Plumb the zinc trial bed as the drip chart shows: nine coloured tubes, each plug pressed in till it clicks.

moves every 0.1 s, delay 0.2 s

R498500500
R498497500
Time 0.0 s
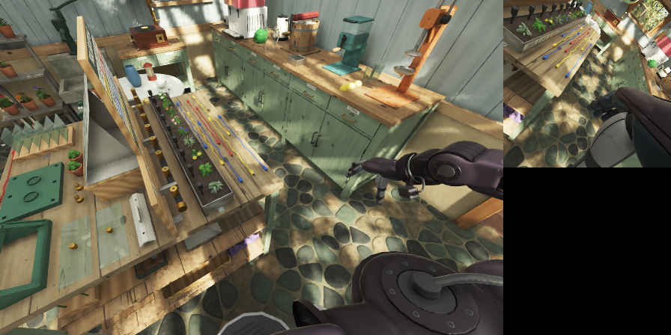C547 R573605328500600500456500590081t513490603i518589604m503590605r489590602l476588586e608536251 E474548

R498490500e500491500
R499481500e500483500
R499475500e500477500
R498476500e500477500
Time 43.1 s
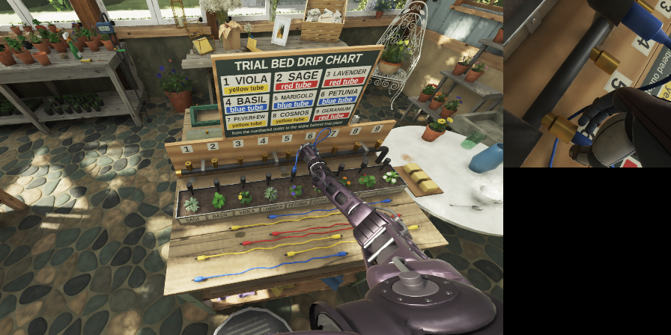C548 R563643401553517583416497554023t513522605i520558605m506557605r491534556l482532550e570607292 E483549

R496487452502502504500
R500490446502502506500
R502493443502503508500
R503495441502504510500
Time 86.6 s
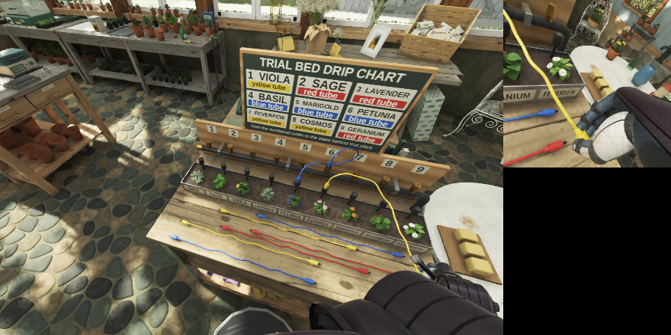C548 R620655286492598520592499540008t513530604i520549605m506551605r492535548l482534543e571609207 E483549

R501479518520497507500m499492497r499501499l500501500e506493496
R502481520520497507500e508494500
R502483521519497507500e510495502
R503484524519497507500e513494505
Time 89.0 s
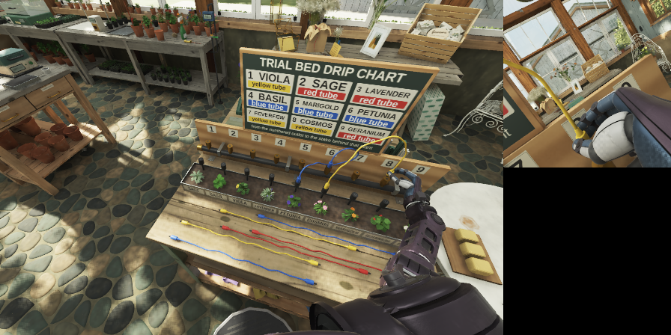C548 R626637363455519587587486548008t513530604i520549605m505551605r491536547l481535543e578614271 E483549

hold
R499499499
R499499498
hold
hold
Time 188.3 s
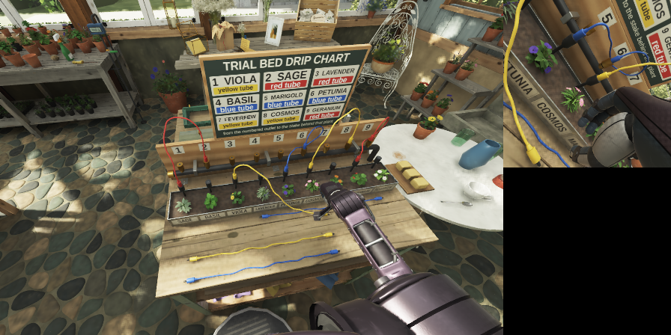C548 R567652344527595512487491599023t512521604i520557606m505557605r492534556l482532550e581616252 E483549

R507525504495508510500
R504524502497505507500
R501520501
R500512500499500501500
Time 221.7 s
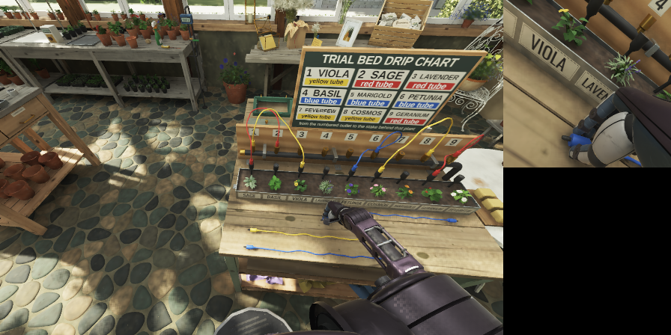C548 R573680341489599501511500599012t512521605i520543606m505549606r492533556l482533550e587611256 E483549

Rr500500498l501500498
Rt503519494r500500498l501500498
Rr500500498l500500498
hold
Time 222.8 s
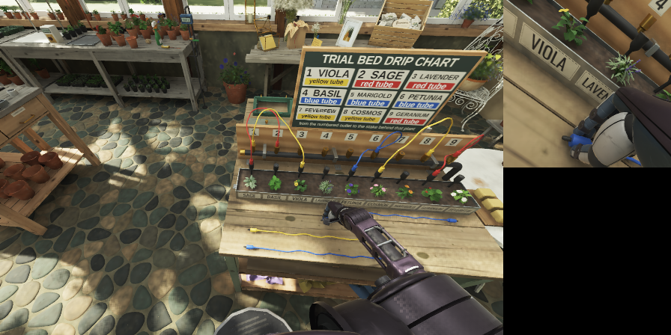C548 R573680341489599501511500599010t512523605i520543606m505548605r492533550l482533545e587611256 E483549

Rt501494499i500513500m500509500r500500501l500500501
Rt501496499i500517498m500507500r500500503l500500502
R499500500t501501499i500510498l500500503
Rt501505500r500501503
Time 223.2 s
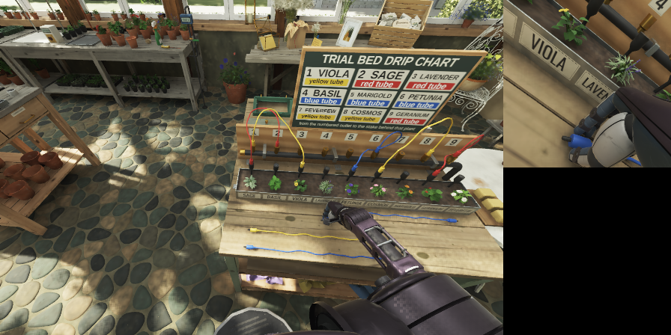C548 R573680341490599501511500599020t512518605i520547607m506553605r492533551l482533546e587611256 E483549

R500494500r500500502
R502484499l501500501
R504475499r500500501
R505470499l500500501
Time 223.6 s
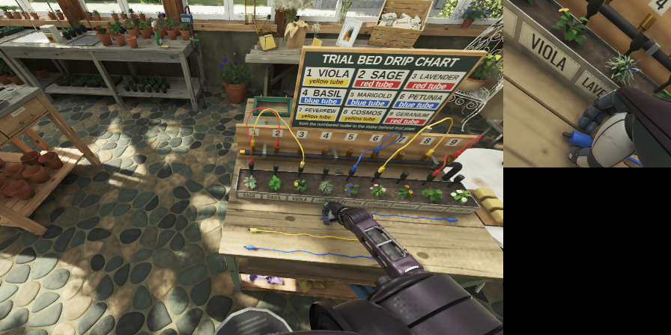C548 R573680341489599501511500599025t513519604i519557605m506557605r492534554l482533549e587611256 E483549

R504472499
R503477500
R501486500
R500493500
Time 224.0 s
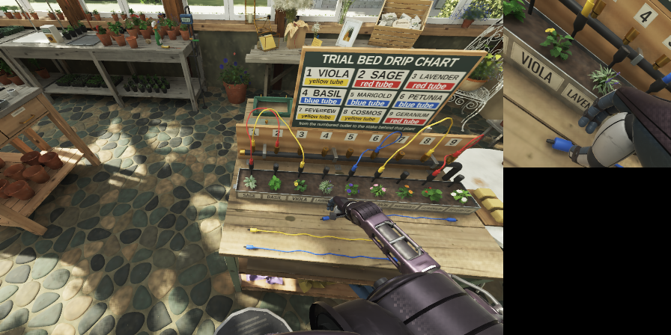C548 R575669341490599501511500599023t513521604i519557605m506557605r492533555l482533550e592606254 E483549

hold
hold
hold
R499502500501496500500t500502500
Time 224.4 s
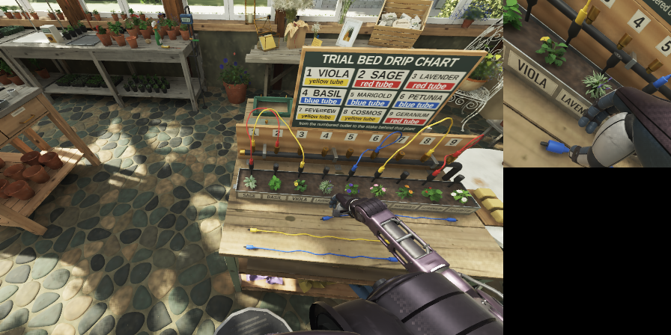C548 R576665341490599501511500599023t513521604i519557605m506557605r492533555l482533550e594604254 E483549

R498504500501491500500t500507499i500498500m500497500r500500499l500500499
R498509500500487500500t500502500i501500500m500499500r499500500l501500500
R497513501500484500500t500507498i500497499m500496499r500500499l500500499
R497518501500485500500t500499500i500500501m500499500r500500501l500500501
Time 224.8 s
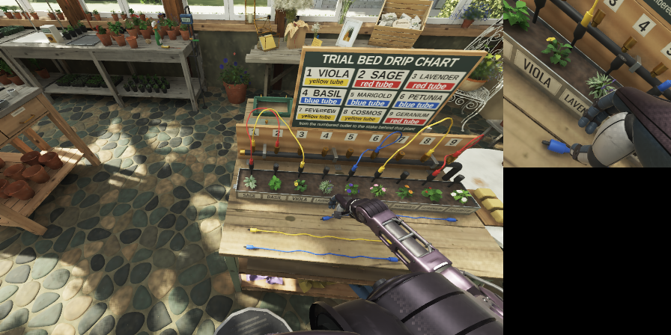C548 R576667341489599501503500600019t513525604i520556605m506556605r492533555l482533550e595603255 E483549

R497521501500487500500t500505499i499497500m500497499r500501499l500500499
R497521500500491500500t500497502i500499501m500500501r500500501l500500501
R498519500500494500500t500502500i500498500m500498500r500501500l501500500
R498515499500496500500t500496501i501500500m500501501r500500501l500500501
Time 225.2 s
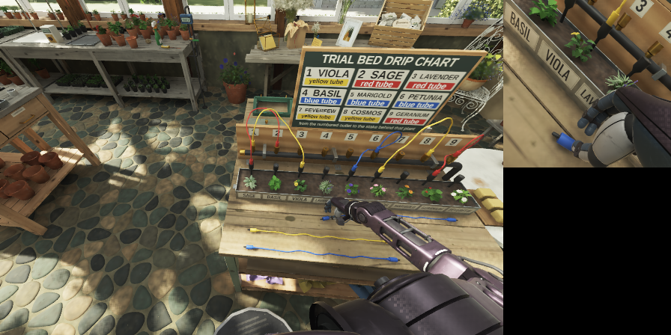C548 R575674341489599498484500599013t513528603i519555605m506553604r492534555l482533549e597599261 E483549

R498511499
R498506499
hold
hold
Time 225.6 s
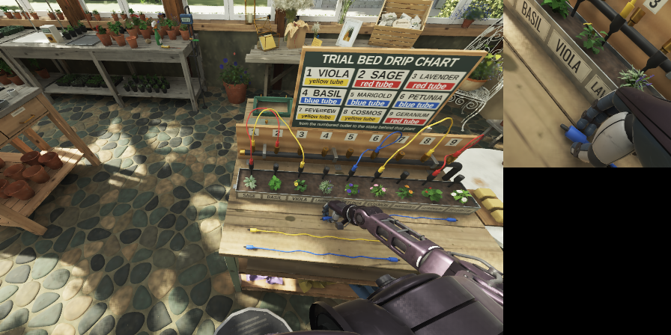C548 R575680341489599498479500598016t513525604i520554605m506554605r492534556l482533550e595600264 E483549

Rt500505500i500495500m500495500
hold
Rt500505500i500495500m500495500
Rt500502500i499499500m500499500
Rt500509497i499497498m499497498r500500499l501500499
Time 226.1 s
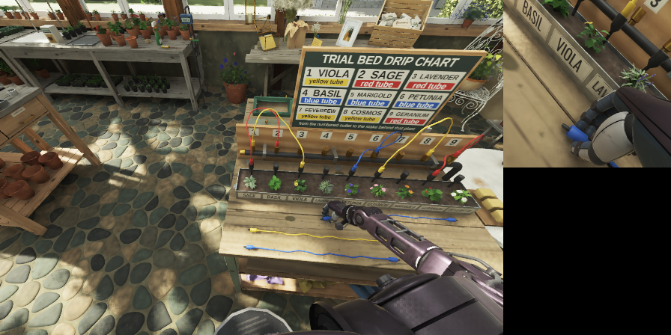C548 R575680341489599498479500598012t513526605i521551606m506551606r492534556l482533550e595601264 E483549

Rt501515495i498494498m499494497r500500497l501500498
Rt502517493i499492497m499492496
Rt502516494l501500498
Ri499491497m500491496r500500498l501500498
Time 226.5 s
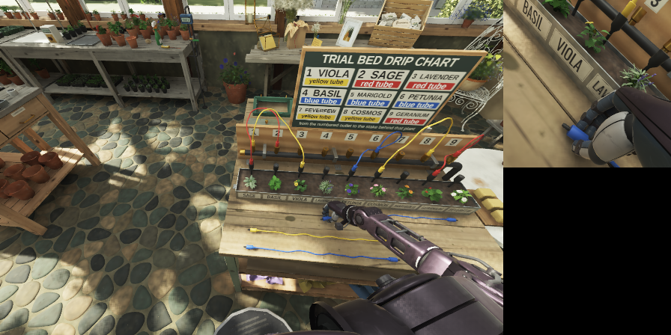C548 R575680341489599498479500598009t513528604i520551605m505550605r492534554l482533549e595601264 E483549

Rt501513496i498492498m500493497r500500498
Rt501510497i498494498m500494498r500500498l500500498
Rr500500498l500500498
Rr500500498l500500498
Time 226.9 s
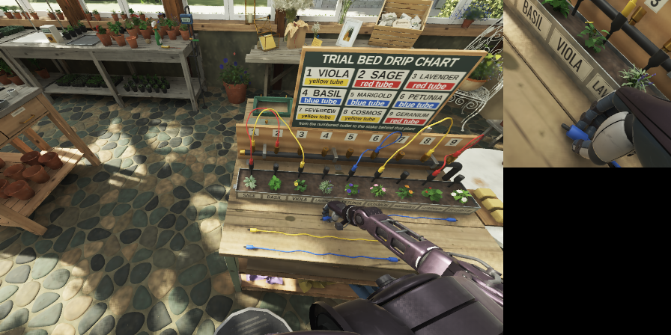C548 R575680341489599498479500598009t513529604i520550605m505550605r492534552l483533547e595601264 E483549

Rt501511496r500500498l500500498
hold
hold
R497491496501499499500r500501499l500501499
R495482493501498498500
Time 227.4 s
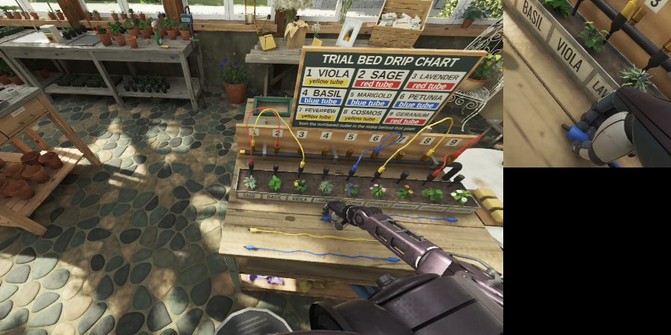C548 R575680341489599498479500598009t513528604i520550605m505550605r492533549l482533544e595601264 E483549

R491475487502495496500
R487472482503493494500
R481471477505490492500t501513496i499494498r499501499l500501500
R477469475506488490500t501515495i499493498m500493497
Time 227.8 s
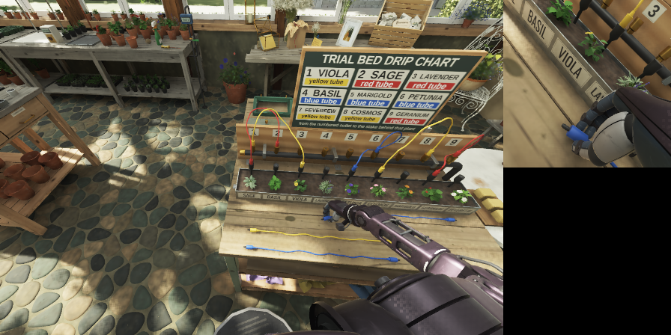C548 R573675338492600499476499597009t513528604i520550605m505550605r492534548l482534543e598598261 E483549

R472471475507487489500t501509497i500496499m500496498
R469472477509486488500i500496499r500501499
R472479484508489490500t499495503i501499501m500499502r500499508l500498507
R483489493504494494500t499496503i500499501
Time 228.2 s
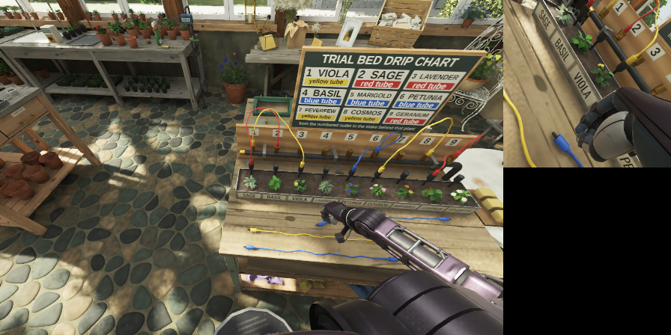C548 R566663329505600507461495592000t513538601i519546604m505544603r491535547l482535543e601595250 E483549

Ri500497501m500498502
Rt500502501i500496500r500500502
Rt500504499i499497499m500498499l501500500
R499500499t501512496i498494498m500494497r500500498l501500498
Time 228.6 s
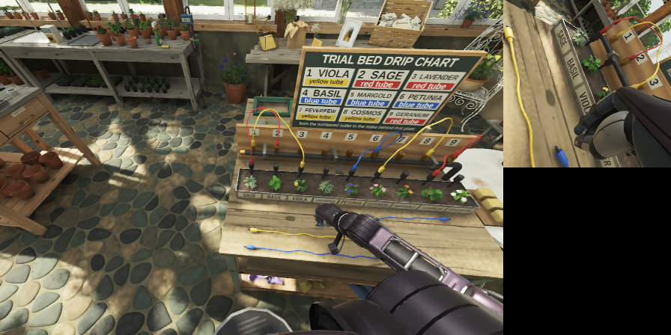C548 R559657326513598515452493587000t513535604i520545606m505543605r491534555l482533550e600597246 E483549

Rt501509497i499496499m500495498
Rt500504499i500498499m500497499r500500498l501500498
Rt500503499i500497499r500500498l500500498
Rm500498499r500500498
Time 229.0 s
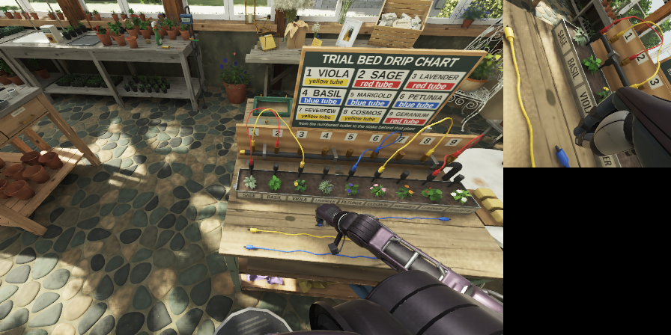C548 R559657325513598515452493587000t513537604i520543606m505542605r491534554l482533548e600597246 E483549

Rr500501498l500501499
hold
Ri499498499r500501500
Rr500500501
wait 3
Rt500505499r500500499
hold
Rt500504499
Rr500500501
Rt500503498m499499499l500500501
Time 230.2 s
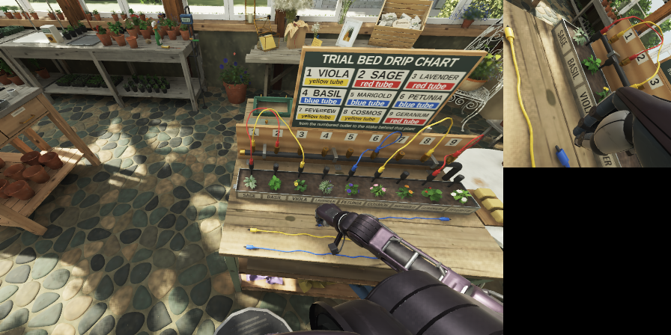C548 R559657325513598515452493587000t513536605i520543605m506542605r492535551l482534546e600597246 E483549

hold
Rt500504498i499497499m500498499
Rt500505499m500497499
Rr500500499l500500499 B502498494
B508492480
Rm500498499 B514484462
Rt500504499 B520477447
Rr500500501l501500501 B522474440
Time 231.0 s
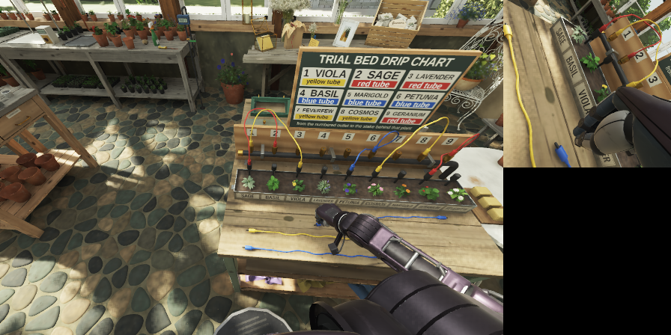C548 R559657326513598515452493587000t513536605i520543605m505542605r492535552l482534547e601597247 E483549

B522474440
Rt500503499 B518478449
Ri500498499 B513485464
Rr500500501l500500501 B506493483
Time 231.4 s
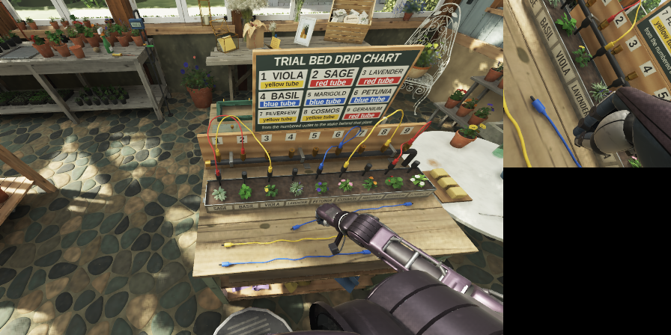C548 R559658325513598515452493587000t513536605i520543605m505542605r492535552l482534547e600596245 E483549

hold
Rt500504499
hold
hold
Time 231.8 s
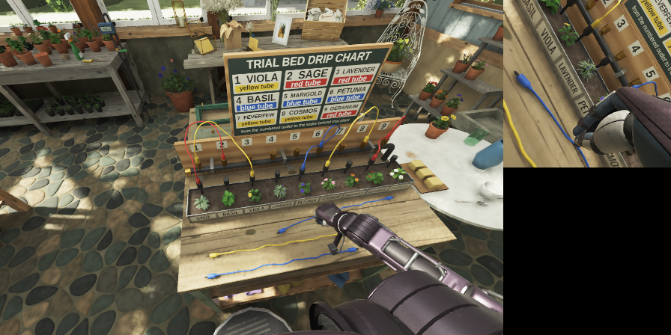C548 R558657325513598515452493587000t513536605i521542605m505542605r492535553l482534548e600597245 E483549

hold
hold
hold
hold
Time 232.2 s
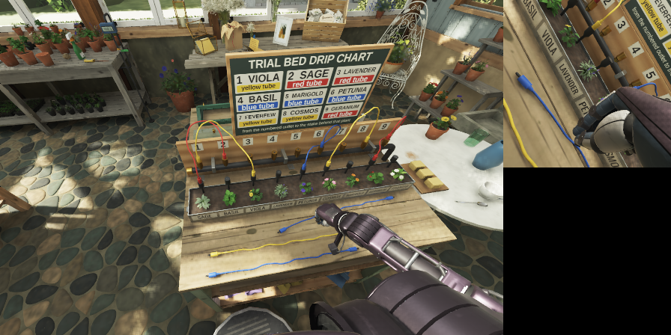C548 R559657325513598515452493587000t513536605i521543605m505542605r492535553l482534548e600596246 E483549

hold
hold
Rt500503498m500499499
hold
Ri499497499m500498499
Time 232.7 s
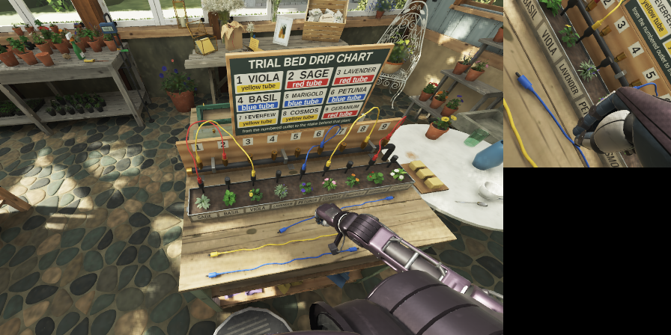C548 R559657325513598515452493587000t513536605i521543605m505542605r492535553l482534548e600597246 E483549

Rt500505499m500497499r500500499l500500499
R495498501499500501500t500503499i499499500m500499499
R487495503497500503500t500496500i500505501m500506500r500499501l500499501
R475493506495501506500t500488500i500511500m500513500r500499502l500500501
R463491509492501509500t500486500i500512499m500513500r500499502l500500501
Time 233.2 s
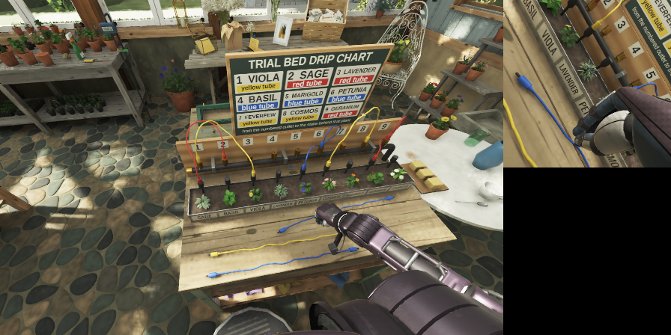C548 R558657325512598514452493587000t513536604i521543605m505542605r492535553l482534547e600597246 E483549

R455495510491501511500i500510499m500509500r500500502l500500501
R454502510490501511500
R460513509492502510500
R471521506494501507500l500500501
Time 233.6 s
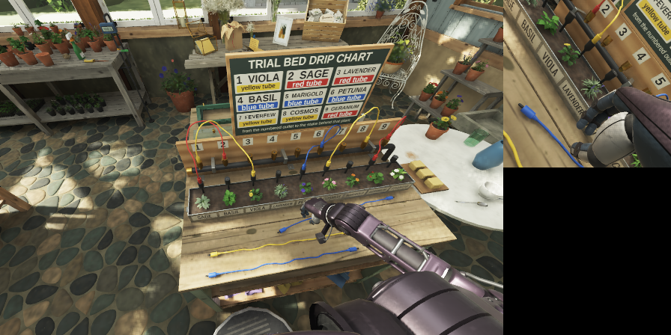C548 R546655328502600505453496588019t513524604i520554605m505556605r492533555l482533549e597600254 E483549

R482524503496500504500
R492521501498500502500
R497515500
hold
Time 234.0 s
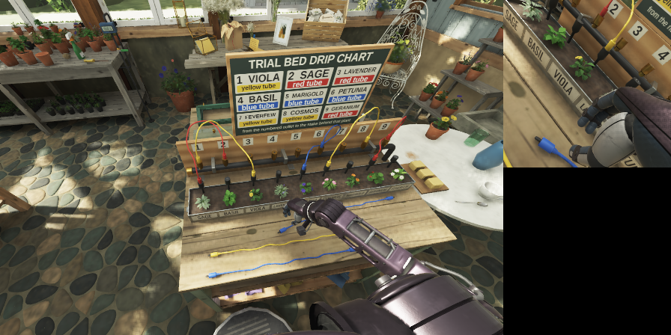C548 R533662330491600495455500589022t513522604i520557605m505557605r492534556l482533550e589609260 E483549

R499502500
hold
hold
R497509498501502500500t500503500i499498500m500498500
R495518496501503500500t500504499i499499500m500498499r500500499
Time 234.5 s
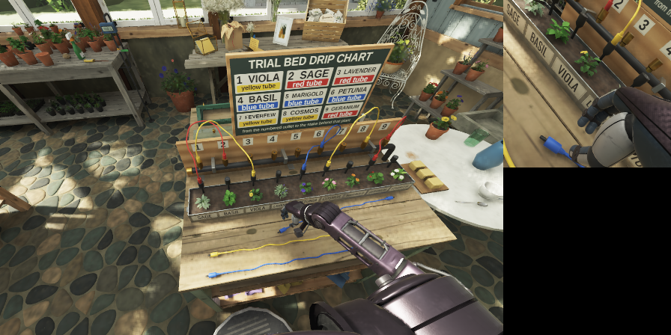C548 R532666331491599495455500589023t513522604i520557605m505557605r492534556l482533550e587610260 E483549

R494525495500503500500t500502500i500498500m500498500r499500500
R495524496500502500500t500504499i500499500m500498499r500500499
R496521498t499500501m500499501r500500501
R497517498t500503500i500499500m500498500r500500499l501500499
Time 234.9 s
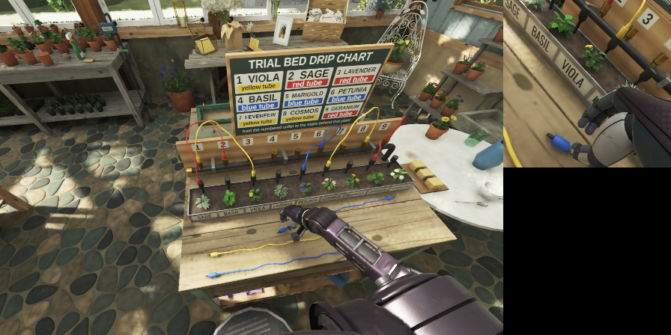C548 R531670330490599496457500590018t513524604i520556605m505555605r492534555l482533550e584614258 E483549

R498512499t500498501i500501501m500501501r500500501l501500500
R498509500i500500501m500501500
R499505500
R499502500
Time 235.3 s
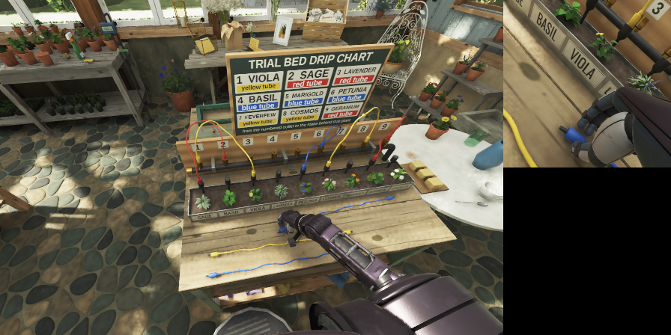C548 R530678329490599496458500591015t513526604i520554605m505553605r492534555l482533550e581616257 E483549

Rr500500499
Rt500506500i500493500m500495500
hold
Rt500506500i500493499m500495500
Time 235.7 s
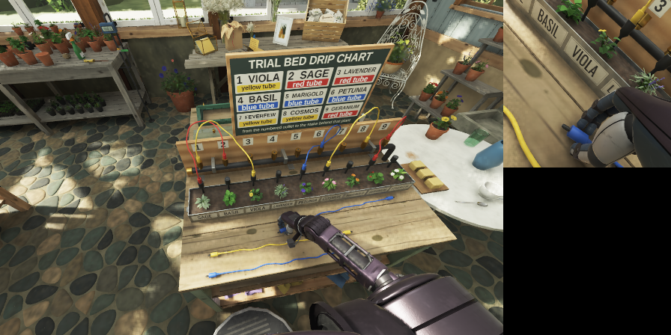C548 R530680329490599496458499591017t513524605i520554606m505554605r492534556l482533550e580617257 E483549

Rt500504499i500496499m500499500
Rt501511496i499494498m500497498r500500499l500500499
Rt502517494i498492497m499494497r500500497l500500498
Rt502518493i498491496m499492496
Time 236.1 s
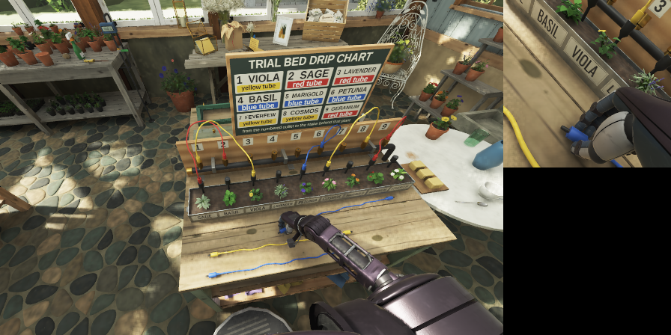C548 R530680329490599496458499591011t513527605i521550606m506551606r492534555l482533550e580617257 E483549

Ri498490496m499491496l501500498
Rr500500498l501500498
Rt502512497i498492498m500494498r500500498
Rt502512496r500500498l500500498
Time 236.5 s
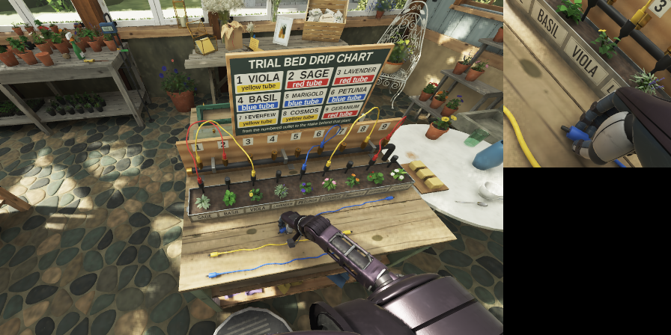C548 R530680329490599496458499591009t512529604i520549606m505551605r492534552l483533548e580617257 E483549

Rr500500498l500500498
Rt502513496r500500498
R499493498
R498485496501500499500i499492497r500501498l500501498
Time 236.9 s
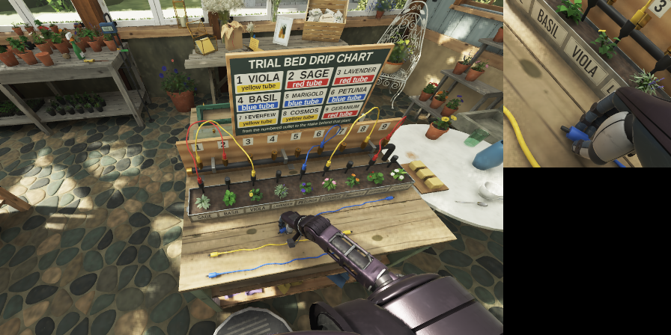C548 R530680329490599496458499591009t512528605i520549606m505551605r492533550l482533545e580617257 E483549

R495477491503499497500
R492473486505498495500
R487469480507497493500t502514495r499501499l500501499
R483468477509496492500t503516495i498492497m500494497
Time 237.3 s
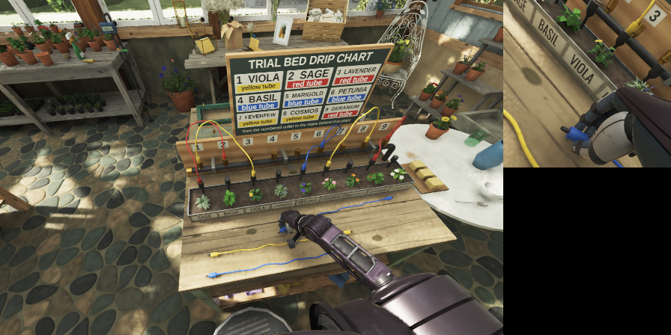C548 R530675327492600498458499591009t512528605i520549606m505550605r492534548l482534543e581616255 E483549

R478468475512495490500t503517494i498491497m500493497r500501500
R473469475513494489500t503518493i498490496m500492496r500501500
R468472478514494488500
R464475481514494487500
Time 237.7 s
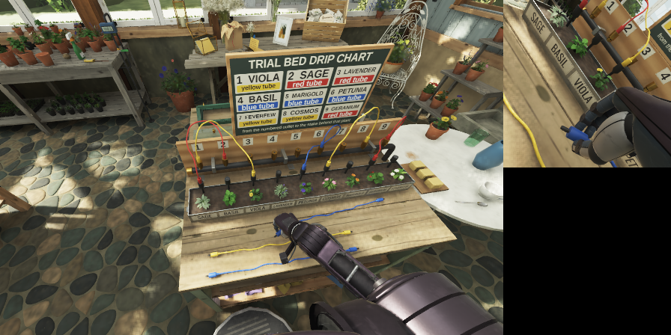C548 R524663319502599510453492588009t513528605i520549606m505550605r491535547l482535543e580617246 E483549

R462479485514494487500t502515495i498491497m499493497
R462482489515494487500t502512496i498492497m499495498
R462485492515494487500
R461486495514494487500m500495498
